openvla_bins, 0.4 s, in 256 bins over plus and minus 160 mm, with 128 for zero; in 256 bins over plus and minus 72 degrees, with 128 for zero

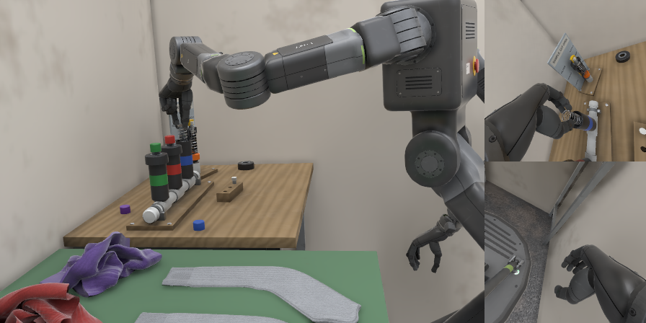R 577 333 1683, 6 98 20, -86 -5 51, 40, tips 15 20 124, 21 74 126, 4 75 125, -12 75 122, -28 77 109. L -162 -103 1453, 4 98 20, 43 17 -89, 18, tips 15 -29 124, 24 -60 126, 6 -64 125, -10 -43 56, -22 -42 51. Base. Camera 1180, -6 -98 -20

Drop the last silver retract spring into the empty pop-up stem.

128 128 128 128 128 128 106 128 128 128 128 128 128 128 128 128 128 128 128 128 128 128 129 146 132 128 128 128 8 128 128 128 128 128 128 128 128 128 128 128 128 128 128 128 128 128 128
